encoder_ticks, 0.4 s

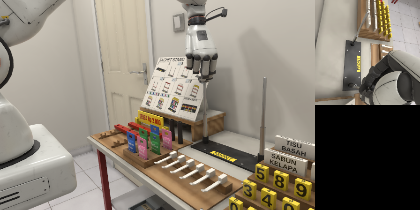R joints -9 44 59 -41 102 101, 752 84 270, 24 36 -90, -48 -77 -43, 0, tips 23 61 175, 32 70 175, 8 66 173, -15 61 79, -31 59 72. Torso joints 565. Base. Camera 89 -515 376, 57 79 -22, 80 -60 -7
1947,2543,2723,1585,3203,3202,0,23,61,175,32,70,175,8,66,173,-15,61,79,-31,59,72,565,0,0,2048

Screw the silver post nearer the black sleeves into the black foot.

1953,2599,2628,1625,3337,3673,0,25,88,163,30,63,172,7,62,170,-15,61,79,-30,59,72,565,0,0,2048
